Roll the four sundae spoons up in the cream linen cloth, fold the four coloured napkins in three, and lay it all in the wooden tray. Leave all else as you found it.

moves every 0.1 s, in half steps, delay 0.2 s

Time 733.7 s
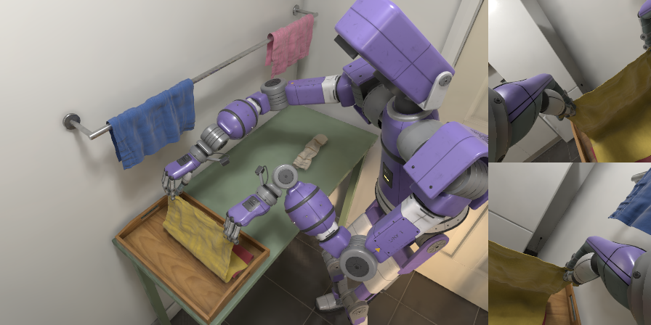C542 R443695428469592477424461448000t515541625i522552626m504549627r488547622e526653507 L488695390466592480571539559000t516454625i522444627m503452625r488453622e573696371

R519522520505498493500 L519520520505498493500
R519522520505498493500 L517520521505500493500
R517522521505498493500 L517522521505500493500
R514522519505498493500 L516524519505498495500
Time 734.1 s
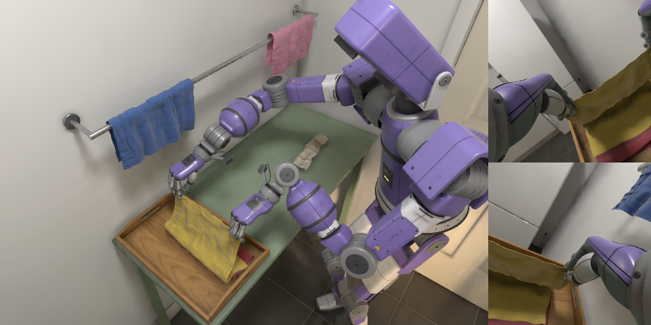C542 R447700433474594479423467445000t515541625i522552626m504549627r488547622e528653510 L492700395471594483572533561000t516454625i522444627m503452625r488453622e574697373

R514522515505496495500e504492509 L514524517505498495500
R514524515505496495500e504492509 L514524517505500493500
R512524518503498493500 L514524517503500493500
R514526517503498493500 L512524516503500493500
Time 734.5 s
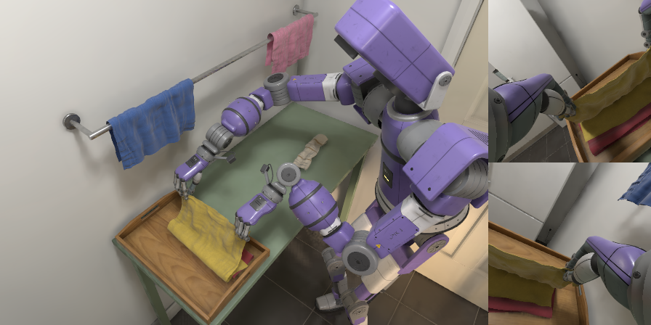C542 R450705437478596482423472443000t515541625i522552626m504549627r488547622e529652513 L496705399476596486573528562000t516454625i522444627m503452625r488453622e577698376

R514522515503498495500 L511522514503500495500
R511520512503498495500 L511522512503500495500
R508518510503498495500 L508518510503500495500
R506512507 L506512509
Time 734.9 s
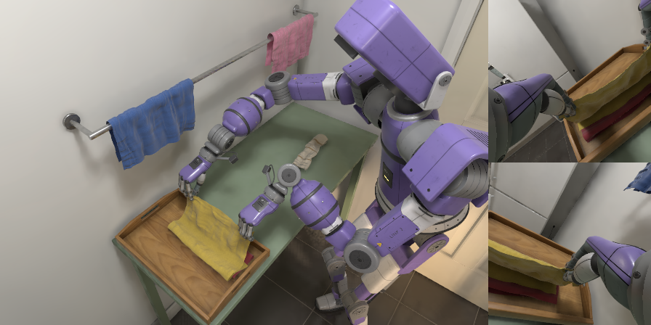C542 R453710441483597484423477441000t515541625i522552626m504549627r488547622e530652515 L499710402480597488574523563000t516454625i522444627m503452625r488453622e579700378

R503508505502500498500 L503508505
hold
hold
hold
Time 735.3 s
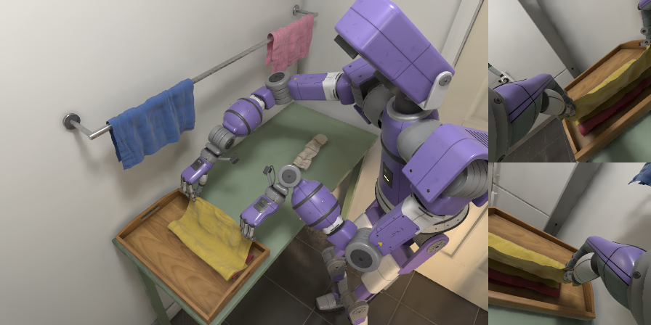C542 R454712442485598485422479440000t515541625i522552626m504549627r488547622e531652515 L500712404482598489575521563000t516454625i522444627m503452625r488453622e580700379

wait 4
R497502497 L499502496502498498500
R495506495 L497506495
R492512490502498498500 L492512490502500498500
R489516486503498497500 L486516485503500497500
R486518481503498495500 L484518481503500495500
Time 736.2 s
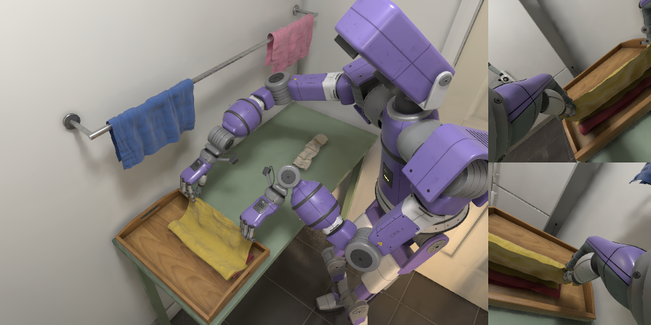C542 R454713442485598485423479440000t515541625i522552626m504549627r488547622e530652514 L499713403483598489574520564000t516454625i522444627m503452625r488453622e580700380

R483520479503498495500 L481518480503500495500
R481518478505498495500 L481518478503500495500
R478518476505498495500 L480518476503500495500
R479516478503498495500 L480518476503500495500e488494484
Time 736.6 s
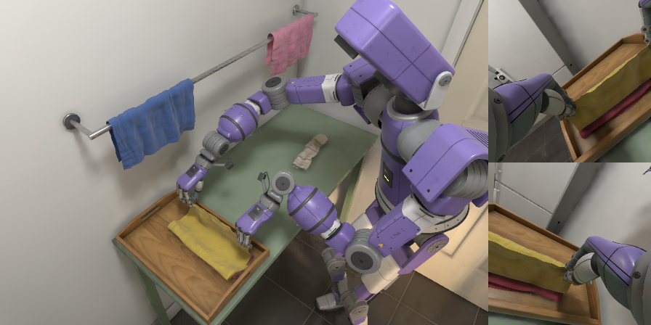C542 R451717438489599487423483439000t515541625i522552626m504549627r488547622e527653508 L496717400486599491575516564000t516454625i522444627m503452625r488453622e580700378

R481518480503498495500 L481518478503500495500
R481520480503498497500 L481520480503498495500
R483520479503498497500 L484520483503498495500
R486524481503498495500 L484522483503500495500
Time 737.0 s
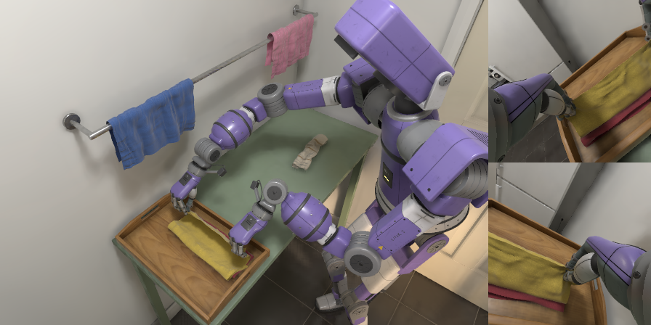C542 R447721433493599490423488437000t515541625i522552626m504549627r488547622e523655499 L492721394490599494575512564000t516454625i522444627m503452625r488453622e577699375

R486524483503498495500 L486524483503500495500
R487526486503498497500 L488526484503500497500
R487524488503498497500 L489522488503500497500
R492518492 L492516492502500498500
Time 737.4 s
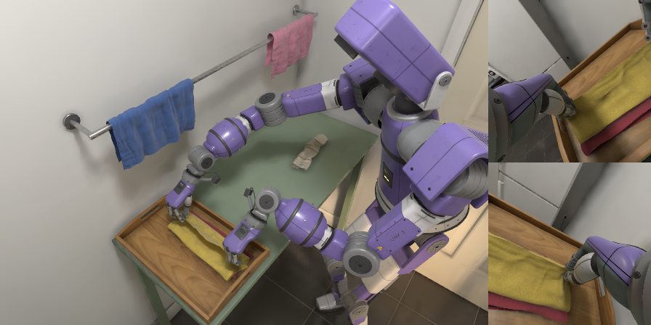C542 R443726429496600492424492435000t515541625i522552626m504549627r488547622e521658489 L489726391494600496575508565000t516454625i522444627m503452625r488453622e576698374

R497510495502500500500 L495510495
R500506498
hold
hold
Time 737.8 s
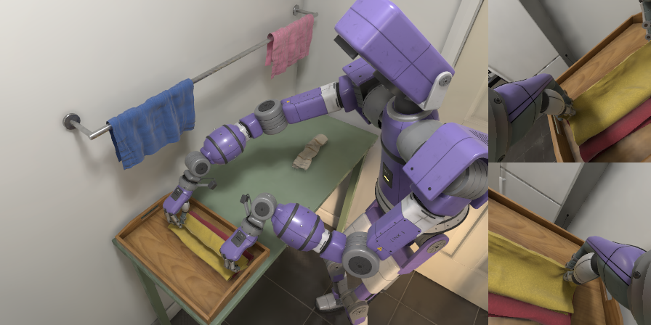C542 R442730427498600494425495435000t515541625i522552626m504549627r488547622e521660481 L487730389495600497576505565000t516454625i522444627m503452626r488453622e575697374

hold
hold
hold
hold
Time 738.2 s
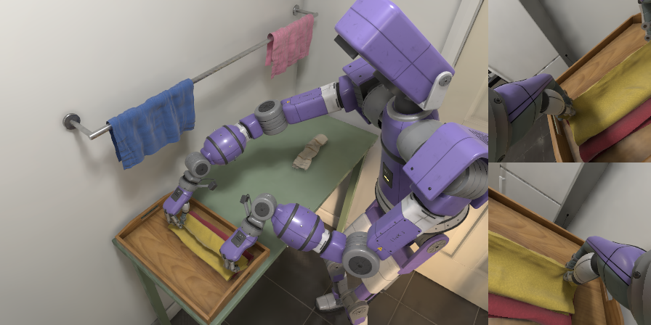C542 R442730427498600494425495435000t515541625i522552626m504549627r488547622e521660481 L487730389495600497576506565000t516454625i522444627m503452626r488453622e575697374

hold
hold
hold
hold
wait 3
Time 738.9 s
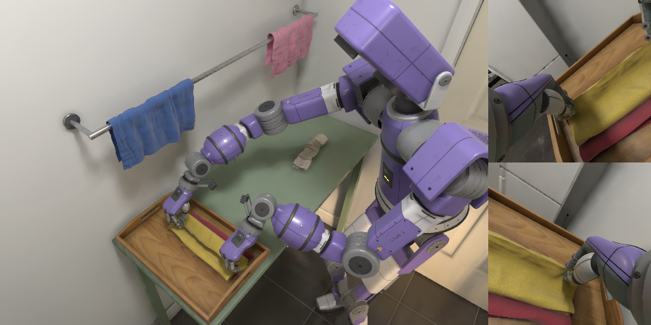C542 R442730427498600494425494435000t515541625i522552626m504549627r488547622e521660481 L487730389495600497575506565000t516454625i522444627m503452626r488453622e575697374

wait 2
R495500495t501516494i498490496m500494497 L497500495t501485494m501505498r500499500
R490500490t501506497i499498498m500502498r499507501 L492500490t500496497i499505497m501497499r499493501
R489500488t500492499i499512501m500511499r499516501 L489502486t499512500i499493499m501488501r500487501
R489500488t500483500i499516500m501522502r499519500 L489502486t499520500i499487499m500476502r499477501
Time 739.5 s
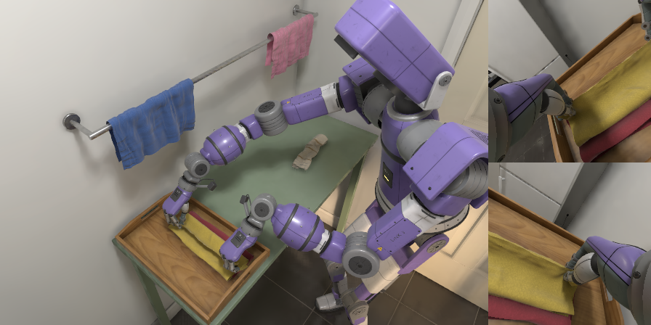C542 R441730427498600494425495435000t515541625i522552626m503549627r487548622e521660480 L486730388495600497576506565000t516454625i522444627m503452626r488452622e575697374

R489500488t500482501i499516499m501517500r501512499 L490500490t499522500i500487499m500481500r500483500e489492486
R491498488t500489500i500508499m500509499r501508499 L492498490t500513499i500493499m500491498r501492499e488490482
R494496489t500497500 L492496490t500505500r501498499e488490482
R494492491 L492492492m500501500e488492484
